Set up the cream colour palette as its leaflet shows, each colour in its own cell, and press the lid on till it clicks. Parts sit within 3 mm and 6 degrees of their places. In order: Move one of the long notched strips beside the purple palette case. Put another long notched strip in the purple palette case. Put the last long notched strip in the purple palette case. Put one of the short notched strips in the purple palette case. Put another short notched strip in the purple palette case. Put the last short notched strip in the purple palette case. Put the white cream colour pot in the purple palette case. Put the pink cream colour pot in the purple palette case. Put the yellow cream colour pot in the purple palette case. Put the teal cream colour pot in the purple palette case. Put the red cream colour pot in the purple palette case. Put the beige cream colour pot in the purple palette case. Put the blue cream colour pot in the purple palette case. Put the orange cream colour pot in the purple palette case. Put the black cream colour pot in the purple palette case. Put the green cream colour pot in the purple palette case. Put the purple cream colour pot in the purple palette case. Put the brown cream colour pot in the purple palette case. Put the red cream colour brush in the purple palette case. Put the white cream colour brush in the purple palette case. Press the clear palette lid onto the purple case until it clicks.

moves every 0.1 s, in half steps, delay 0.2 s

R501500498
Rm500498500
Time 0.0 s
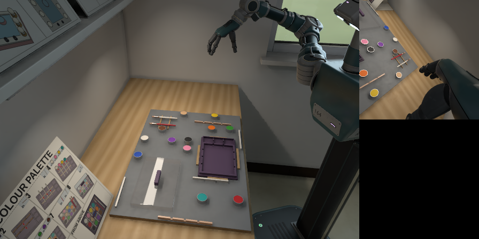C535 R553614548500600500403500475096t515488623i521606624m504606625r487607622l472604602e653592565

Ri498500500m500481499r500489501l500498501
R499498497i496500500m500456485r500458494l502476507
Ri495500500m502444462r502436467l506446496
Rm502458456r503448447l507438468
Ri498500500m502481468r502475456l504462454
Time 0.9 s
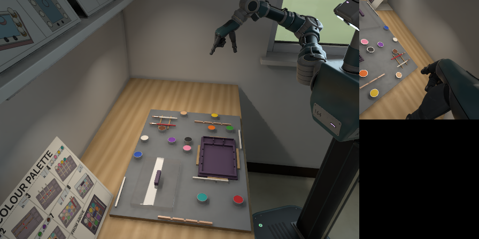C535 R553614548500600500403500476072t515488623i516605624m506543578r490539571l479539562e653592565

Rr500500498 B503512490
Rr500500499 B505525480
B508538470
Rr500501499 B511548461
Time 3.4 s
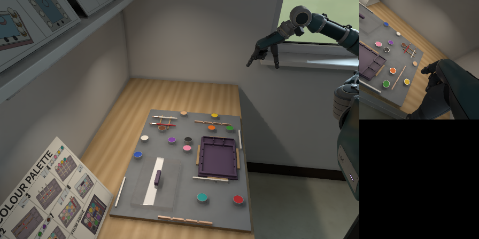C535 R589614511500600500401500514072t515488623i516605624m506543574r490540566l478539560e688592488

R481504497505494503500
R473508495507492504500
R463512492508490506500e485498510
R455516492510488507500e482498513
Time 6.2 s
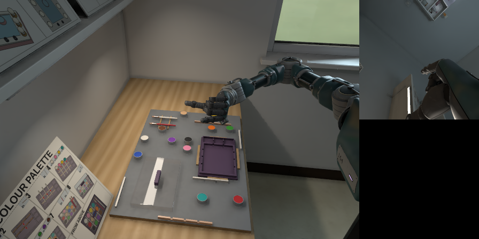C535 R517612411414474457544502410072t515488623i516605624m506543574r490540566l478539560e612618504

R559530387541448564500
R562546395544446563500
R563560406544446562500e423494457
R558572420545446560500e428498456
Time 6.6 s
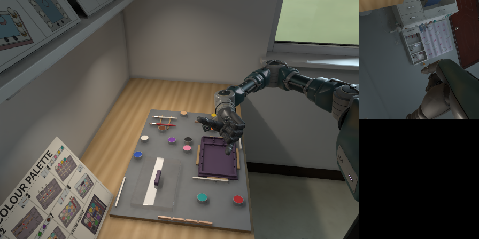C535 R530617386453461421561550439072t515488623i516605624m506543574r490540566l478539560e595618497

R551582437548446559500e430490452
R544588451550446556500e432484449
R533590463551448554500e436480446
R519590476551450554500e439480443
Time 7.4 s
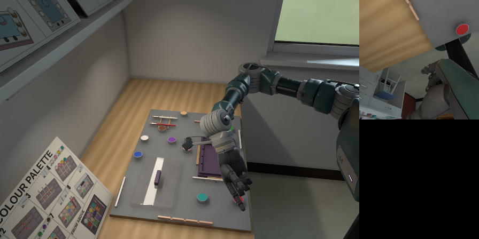C535 R546655369536525410509595530072t515488623i516606624m506543574r490540566l478539560e568612476

R462550516548466546500e464472447
R455538517548470546500
R450526517546472542500e472480449
R447514515544476541500e476482451
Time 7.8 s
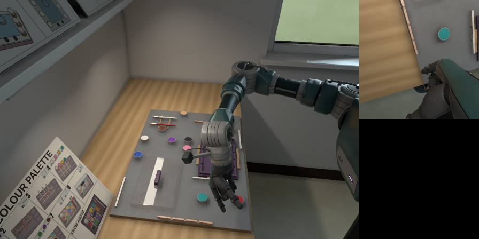C535 R538668374542565437469576558072t515488623i516606624m506543574r490540566l478539560e561606464

R448508513541478537500e479482450
R449498512538482536500e481480454
R452490509534484534500e486482459
R456484506531486532500e488480462
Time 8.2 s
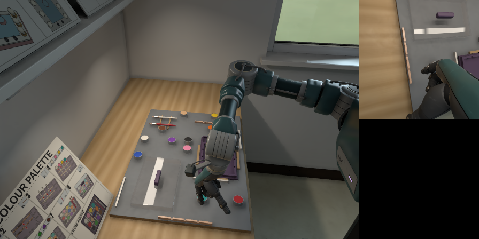C535 R526670379529590467442544568072t515488623i516606624m506543574r490540566l478539560e556602454

R461484502528488528500e489490465
R463480501524490524500e491490470
R470482500520492522500e493490474
R478484500518494518500e495488475
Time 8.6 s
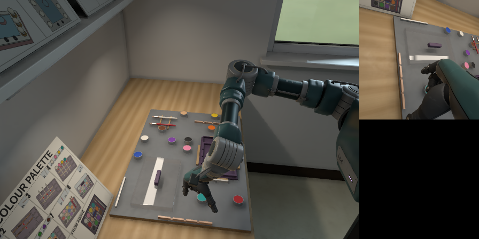C535 R516667381513598488429518569072t515488623i516606624m506543574r490540566l478539560e554599447

R483484498514496516500e496496482
R488486496510496512500
R492492498505498507500
R496496498
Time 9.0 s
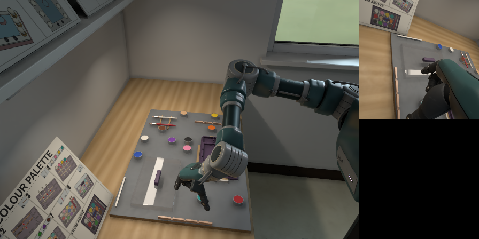C535 R512664382502600498426502567072t515488623i516606624m506543574r490540566l478539560e553597443

R499498497502500501500
hold
R503500499
R503500499
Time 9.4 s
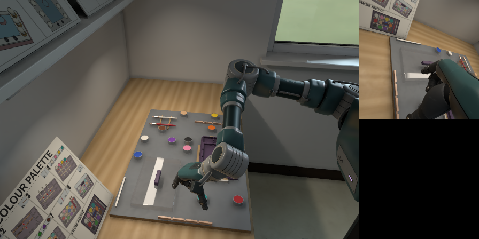C535 R511663382500600500425500567072t515488623i516606624m506543574r490540566l478539560e553596443

hold
hold
R504500497
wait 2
R502498496
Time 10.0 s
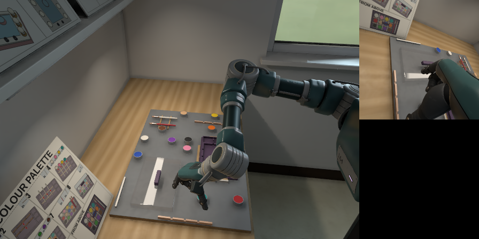C535 R511663382500600500425500567072t515488623i516606624m506543574r490540566l478539560e553596443

hold
Rt500502501i500498501
R503500499500508500500t500507501i500493501
R503502499500516500500t500512501i500489501
R502506496500522500500t500514501i500488501
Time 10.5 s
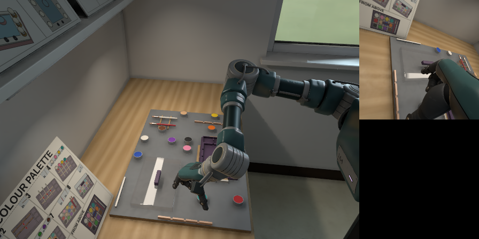C535 R511663382500600500426500567070t515489623i516604624m506543574r490540566l478539560e553596442

R502508496500526500500i499487492
R501508498500528500500i500487487
R501508498502528501500t500501497i501488483
R501510498502528501500t500504493i501490489e496502473
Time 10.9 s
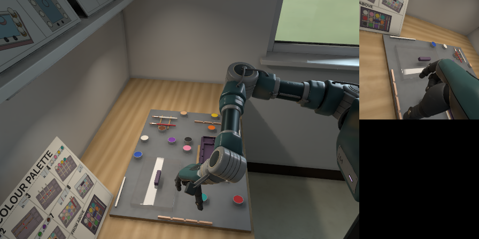C535 R511665382500600500438501578046t515504626i515586622m506543574r490540566l478539560e552599438

R501512498500528500500t500510486i501490495e497492471
R501512498500528500500t500511484i501490499e497500476
R503512499500528500500t501510488i502488500e496510478
R503516499500528500500t501509494i501495500e497504476
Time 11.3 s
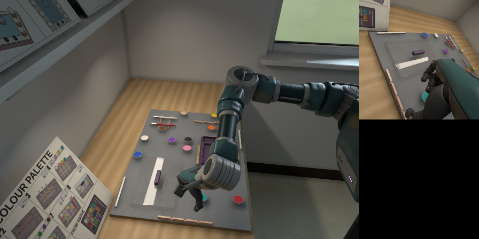C535 R511667382500600500455500589031t516512615i517572608m506543574r490540566l478539560e551598433

R501514498500528500500t501509498i500495500e498498474
R501514498500528500500t501511499i500498500e499500477
R503518499500528500500e498522483
R501520498500528500500t500501500i500498499e497548489
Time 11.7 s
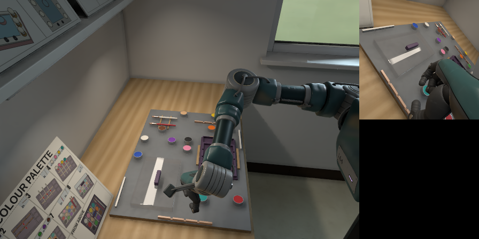C535 R511670382500600500474500597016t517523607i518564608m506543574r490540566l478539560e550599428

R501520498500528500500t500503498i501491496m500500498r500500498l501501498e497554492
R501524498500528500500t501500500i500499500m500500501r500500499l501500500e498542486
R503526499500528500500t501503500r500500501e500534482
R501528498500528500500i499504502r500500501l500500501
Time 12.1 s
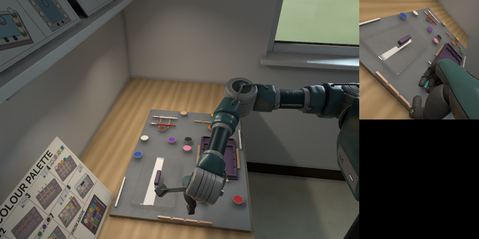C535 R511674382500600500494500600007t517529606i518559606m506543573r490540565l479539559e550608426

R502532501500528500500
R503542499500524500500i500501500
R501540498500522500500
R501532498500514500500
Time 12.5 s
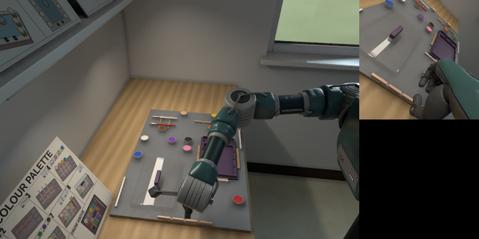C535 R511681382500600500514500599007t518531606i518562608m506543575r490540566l479539560e550614422

R503522499
R502510501
hold
hold
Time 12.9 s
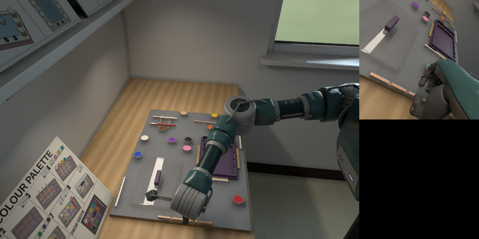C535 R511687382500600500522500597007t518531606i518563608m506543575r490540566l479539560e551617421

R504510500
R509522500e504526502
R511532501e504536500
R508534502t499503500i500497500e505534498
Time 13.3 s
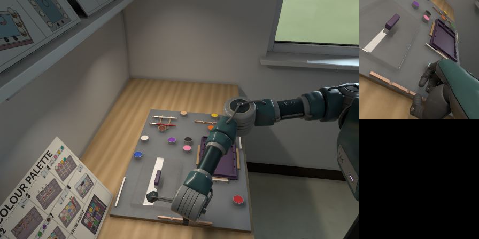C535 R512689382500600500522500597007t518531606i518563608m506543575r490540566l479539560e551619421

R505530503t499505500i500495500
R504522500
R501510498t500503500i500495500
Ri501495500
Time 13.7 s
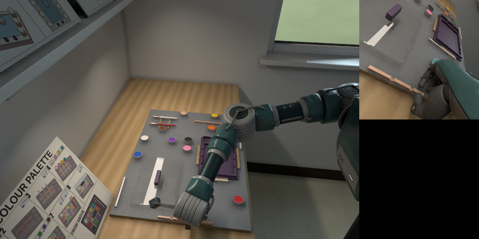C535 R513696382500600500522500597001t517535606i518559608m506543575r490540566l479539560e552625421

Ri501495500
Rt501502500i501495499
Rt500503500
Rt500502498i500496498m500500499
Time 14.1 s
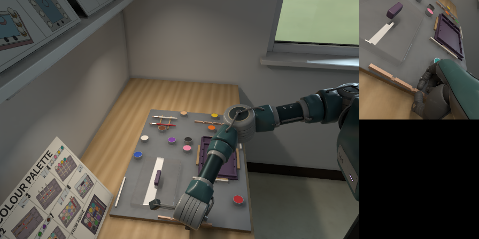C535 R513696382500600500522500598000t517537606i519554608m506543575r490540566l479539560e552625421

Rm500500498r500500498l500500499
Rt501503498i501494497l500500498
Rt501505498m500500498r500500497
R502498501m500500498l500500498
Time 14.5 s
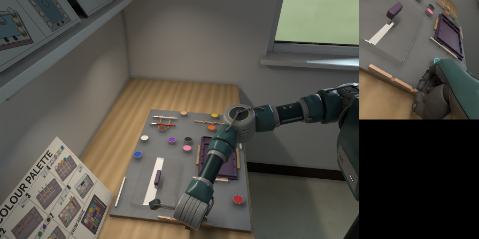C535 R513696382500600500522500598000t517536606i519553608m506543573r490540565l479539559e552625421

R502492501t501507497i501494496m500500498r500501498
R503486499
R503474499t501508496i502492495m500501498r500501499l501501499
R503468499
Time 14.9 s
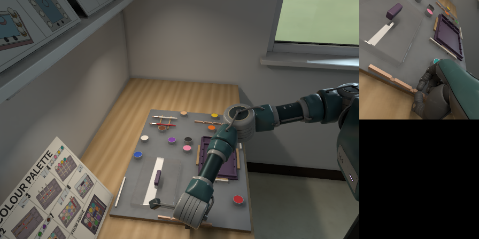C535 R513695382500600500522500598000t517536606i519553608m506543571r490541562l478539557e552624421

R501476498t501509495i501491494r500500499l500501499
R503490499
Rt501511495i498491494m500500499r500500498l500500499
hold
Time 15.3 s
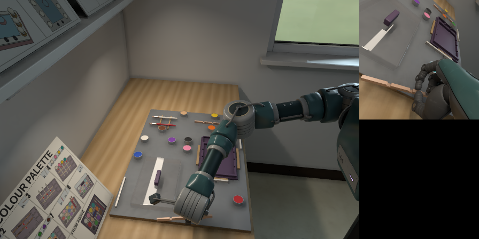C535 R513690382500600500522500598000t517537606i525552608m506544569r490541562l478540556e551622422

Rt504512494i498489493m500500498
hold
R502494501t505513492i503487491l500500499
R504484505502498501500t504514491r500500499
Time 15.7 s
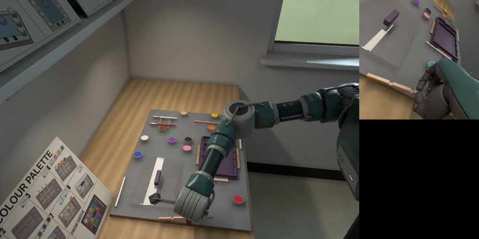C535 R513690382500600500522500597000t516537607i519553609m506544567r490541560l479540555e551622422

R509472518502488501500
R514464537501476503500t504516491i503486490m500500499e497458557
R521464554500466504500e498434573
R525470565501464503500t505517490i504485489r500501499l500501499e503424576
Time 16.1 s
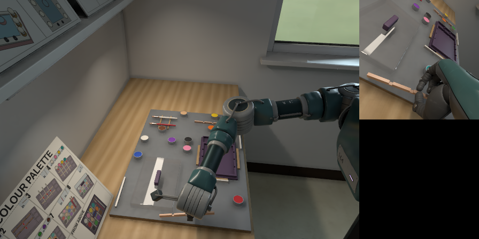C535 R514686386499600501514499599000t516537607i519553609m506544567r490541559l478540554e551617428

R526478570499464502500e511440583
R525482572499464502500t505518488i504484487m500500499e520452587
R528486576501462503500e526444584
R528488576501462503500e532448582
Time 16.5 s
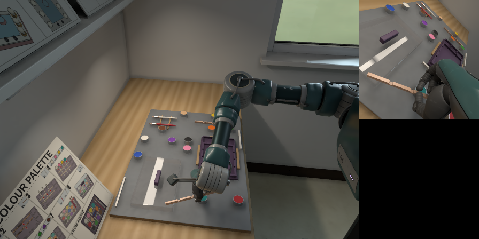C535 R519680401496600499487500599000t516537607i519553609m506544566r490542559l478541553e553604446

R528490576501462503500t505519487i504482487m500500499r499500499l501500499e539460586
R528494576499464502500t505520486i504482486e549476596
R529498578499464502500e560492601
R529498578498464504500t505521485i504481485m500501499r500501499l500500499
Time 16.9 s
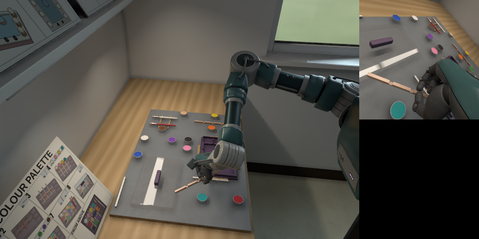C535 R525679417495600498461500592000t516537607i519553609m506544565r490542558l479541553e561595464

R528500576498462504500
R526502575498462504500t506522484i505480484m500501499r500501499
R526504575498464504500
R527508573498464504500e611524590
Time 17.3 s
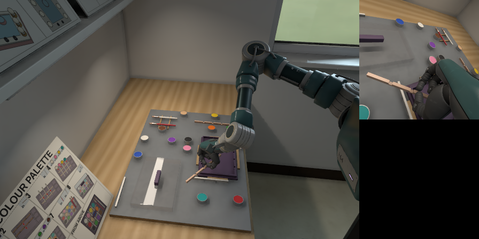C535 R530679433494600495437500578000t516537607i519553609m506545564r490543557l478541552e577594484

R526512570498462504500e624540586
R525516569498462504500e633548574
R522520566498464504500e629550556
R519526558498464504500e615542540
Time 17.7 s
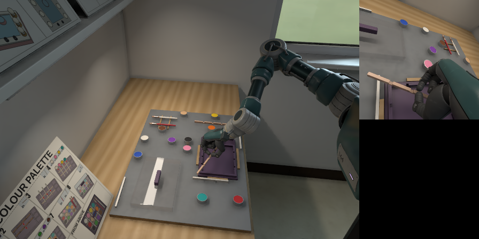C535 R536682449495599491419501558000t516537607i519553609m506545564r490543557l478541552e602600501

R514528546499470502500e586524525
R510528528499480502500
R506520510499490502500
R504510502
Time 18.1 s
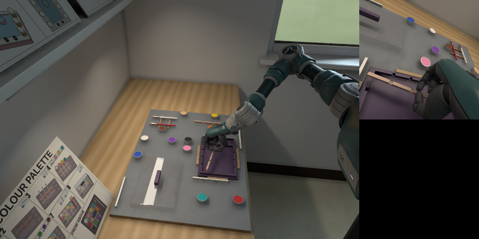C535 R539688459496599489408500540000t516537607i519553609m506545564r490543557l478541552e619606507

R501502498500500500500
hold
R501498498
R500500500502496496500t506523482i505481485m500500499r500500499l500501499
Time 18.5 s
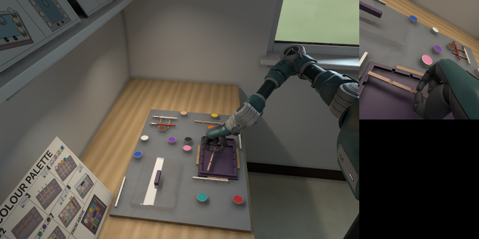C535 R539689459496599488408501539000t516536608i519552609m506545564r490543557l478541552e620607507

R498502499506490489500t502519488i503488492
R499506497510486485500t503521486i504485488e479498498
R499508497511486483500
R501508498509490487500t503520487i504485488
